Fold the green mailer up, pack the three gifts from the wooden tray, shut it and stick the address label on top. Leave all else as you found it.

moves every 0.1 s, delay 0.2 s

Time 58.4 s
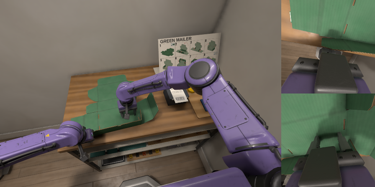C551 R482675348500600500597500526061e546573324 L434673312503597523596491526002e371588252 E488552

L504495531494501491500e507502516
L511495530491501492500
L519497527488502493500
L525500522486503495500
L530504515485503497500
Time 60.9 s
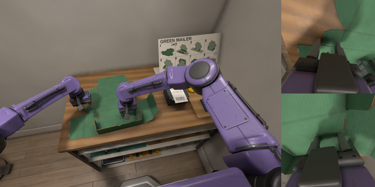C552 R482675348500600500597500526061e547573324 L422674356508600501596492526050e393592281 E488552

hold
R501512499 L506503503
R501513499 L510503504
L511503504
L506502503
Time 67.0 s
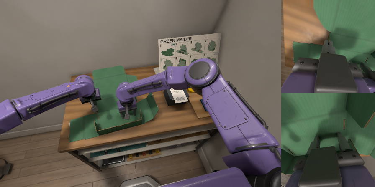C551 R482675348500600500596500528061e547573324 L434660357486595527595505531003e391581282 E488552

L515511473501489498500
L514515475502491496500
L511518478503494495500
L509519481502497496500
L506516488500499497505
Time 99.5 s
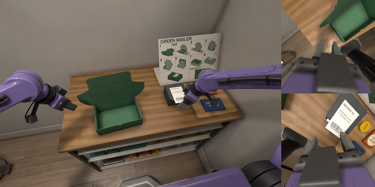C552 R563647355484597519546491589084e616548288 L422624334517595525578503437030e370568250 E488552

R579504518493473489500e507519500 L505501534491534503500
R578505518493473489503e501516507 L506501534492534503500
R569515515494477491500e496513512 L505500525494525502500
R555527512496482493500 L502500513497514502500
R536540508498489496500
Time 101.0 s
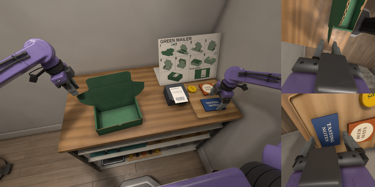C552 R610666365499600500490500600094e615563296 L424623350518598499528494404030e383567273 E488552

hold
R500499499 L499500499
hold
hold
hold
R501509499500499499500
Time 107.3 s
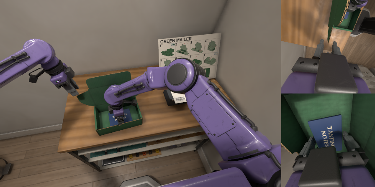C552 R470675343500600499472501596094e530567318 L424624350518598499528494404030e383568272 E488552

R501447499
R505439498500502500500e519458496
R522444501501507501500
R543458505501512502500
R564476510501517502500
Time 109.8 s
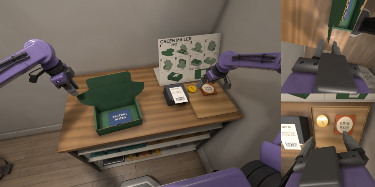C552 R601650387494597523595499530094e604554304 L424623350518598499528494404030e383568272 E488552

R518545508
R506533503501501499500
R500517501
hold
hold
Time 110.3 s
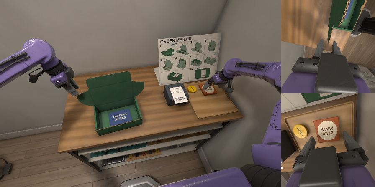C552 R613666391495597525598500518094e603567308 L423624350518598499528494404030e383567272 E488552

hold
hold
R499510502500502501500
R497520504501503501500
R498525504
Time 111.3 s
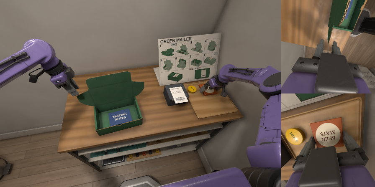C552 R612674393496596526599500516094e600574311 L424624350518598499528494404030e383568273 E488552

hold
R500502499
R500490499
R499475498500500500505
R497458497e513468487
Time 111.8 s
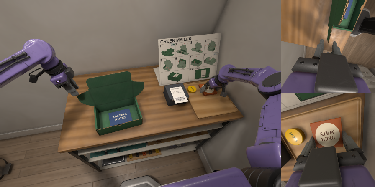C552 R612674393496597526599500516089e600573311 L424624350518598499528494404030e383568273 E488552

R496453494e513467486
R496466495
R498483497
hold
hold
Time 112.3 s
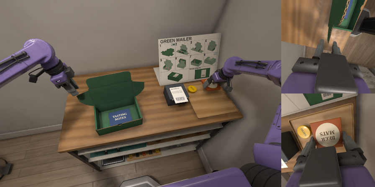C552 R611658392496596526599500516088e604561307 L424623350518598499528494404030e383567273 E488552

hold
hold
hold
hold
Re505505498
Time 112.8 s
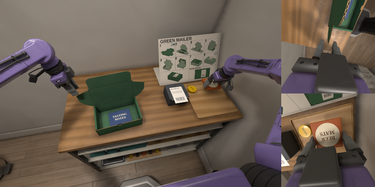C552 R611658391496597526599500516088e604561306 L424623350518598499528494404030e383567272 E488552

Re510510495
R500500500e514514490
R500499500500500501500e514516490
Re513517491
Re511516492
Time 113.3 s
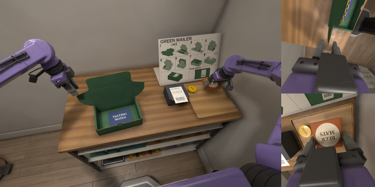C552 R611658391496597526599500516088e608565304 L424623350518598499528494404030e383567272 E488552

Re508512493
hold
R500499500
R500499500
hold
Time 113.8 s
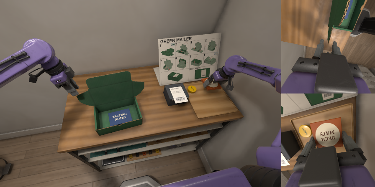C552 R611658391495597525599501516088e611569301 L424623350518598499528494404030e383567272 E488552

hold
R483483493
R465467485e514482481
R445464477500499500500e515481479
R435476471500498500500e510485484
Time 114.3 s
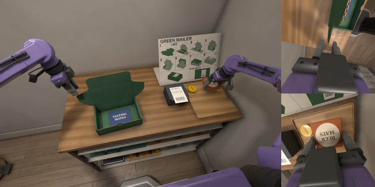C552 R606653389495597526599500516088e613566298 L423623350518598499528494404030e382567272 E488552

R427490468500497500500e503488493
R425497468500497500500e498488499
R424500467499497500500e492487506
R424500467499497501500e486484512
R424499466499497501500e480482517
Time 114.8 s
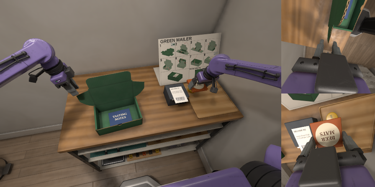C552 R575647376496596526598499519088e615560295 L424623350518598499528494404030e383567272 E488552

R425499466500497501500e474482521
R425499467500497500500e468481524
R425500467500497500500e462482526
R425499467500497501500e456483527
R425500467499497501500e451484526
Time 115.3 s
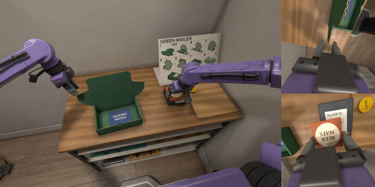C552 R541647361495596526597499523088e602551304 L424623350518598499528494404030e383567272 E488552

R426499469500497501500e445486524
R426500470e441490522
R428500475500498501500e439494519
R429501480e438499516
R430501484e438501511
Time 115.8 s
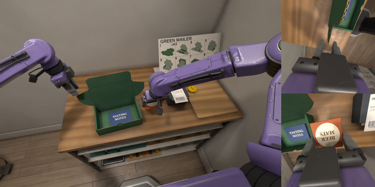C552 R508647348494596525596499527088e577546315 L424623350518598499528494404030e383567272 E488552

R430502486e438507508
R432505488e440511504
R437510490e443517502
R455525493e455523502
R475539497e468527503
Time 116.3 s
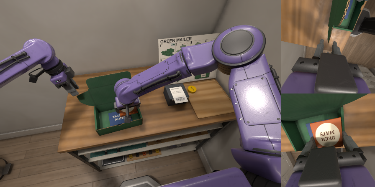C552 R477650341493597525596500527088e550549319 L424623350518598499528494404030e383567272 E488552

R492550500e479533505
R499550502e485534505
R502539502e490525503
R502526502e493515501
R501512501e496507500
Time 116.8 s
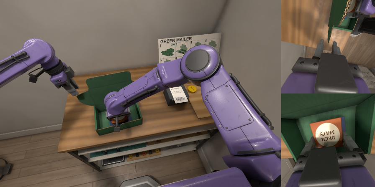C552 R470669340493597525596500527088e539562320 L424623350518598499528494404030e383567272 E488552

R501506501500500500510e500506501
R501504501500500500504e501504501
R501501501
R501487501
R502468500
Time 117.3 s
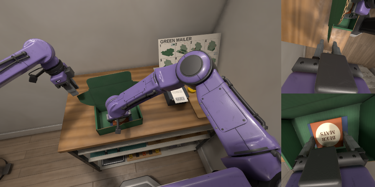C552 R470672340493596525596500528093e538564321 L424623350518598500528494404030e383568273 E488552

R504447500e519466497
R511439499e528462496
R532449505499500500500e543467497
R554467512e557475498
R571484518498500499500e567485497
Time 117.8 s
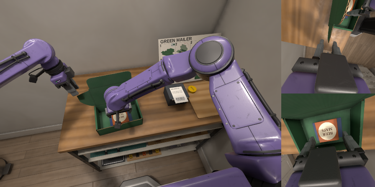C552 R475652341493596526596500528093e547550319 L424623350518598499528494404030e383568273 E488552

R578493520498500499500e571493494
R580496521498500499500e571498489
R579497522498500499500e570503485
R578498526498500499500e565507481
R576500531497500499496e559513480
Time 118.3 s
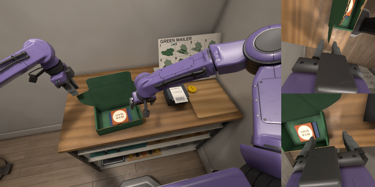C552 R507647349493597523596501528093e578547315 L424623350518598499528494404030e383567272 E488552

R574502537e549517481
R571503542497500498497e539519484
R569503544e530520487
R568503545497500498497e522518490
R568503545e516517493
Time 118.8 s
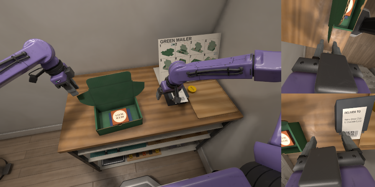C552 R540647366494598519596501528085e600554307 L424623350518598499528494404030e383567272 E488552

R568503545498501499495e509516498
R567503545498501499500e503516502
R565505544498501499500e496519509
R558514538498500498500
R548525532
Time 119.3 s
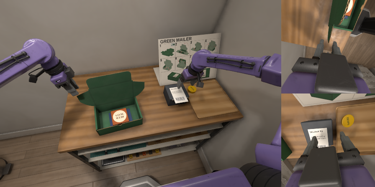C552 R570649386495599515596501528077e604562307 L424623350518598499528494404030e383567272 E488552

R532538520
R519544511
R507533504
R501517501
hold
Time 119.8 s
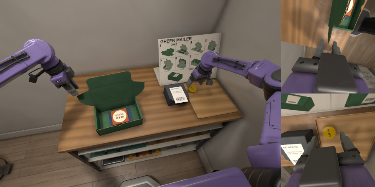C552 R585664394496599513596500528077e598572312 L424623350518598499528494404030e383567272 E488552

hold
R499499500
hold
hold
R500510500
R501520500
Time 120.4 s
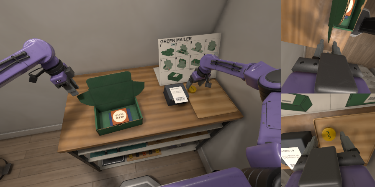C552 R585665395496599514596500528077e598573312 L424623350518598499528494404030e383567272 E488552

R501524499499500500500
R500520500
R500512500
R500507500500500500495
hold
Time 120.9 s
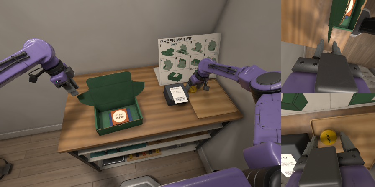C552 R585673394496599513596500528077e595577314 L424623350518598499528494404030e383567272 E488552

R501503500500500500495
hold
R500503500500500500495
hold
R500502499500500499495
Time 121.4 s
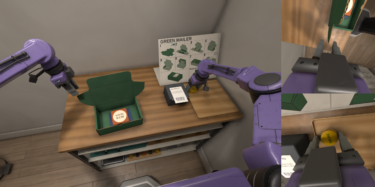C552 R585673395495599513596501528062e595578315 L424623350518598499528494404030e383567273 E488552

hold
R501503499500500499495
hold
R501503499500500499495
hold
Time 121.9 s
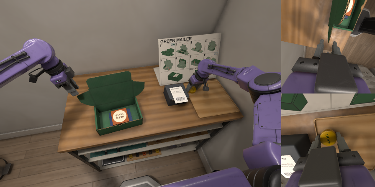C552 R585673395495599513596501528054e595578315 L424623350518598499528494404030e383567273 E488552

R501500499
R500489499
R500476498e511486493
R498461497
R496458495
R496470496
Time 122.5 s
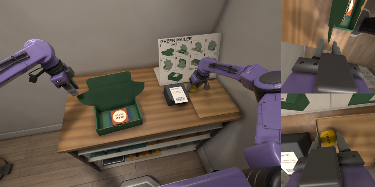C552 R584666394496599513596500528054e598574312 L424624350518598499528494404030e383567272 E488552

R498486498
hold
hold
hold
hold
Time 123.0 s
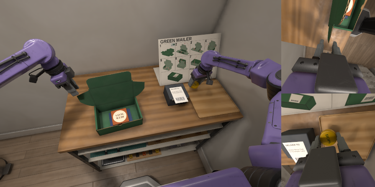C552 R584659393496599513596500528054e600569311 L424624350518598499528494404030e383568272 E488552

R485483490
R469469480
R450466469e512473486
R440476463e505478491
R433489461e498484497
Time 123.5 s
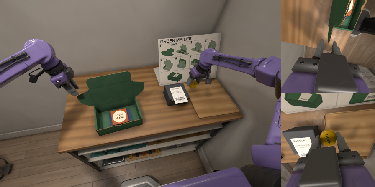C552 R575651388496599514596500527054e603563307 L423624350518598499528494404030e383568272 E488552

R431495461e489484504
R430500461
R430499461
R430499460500499501500e471483513
R430499460e467485514
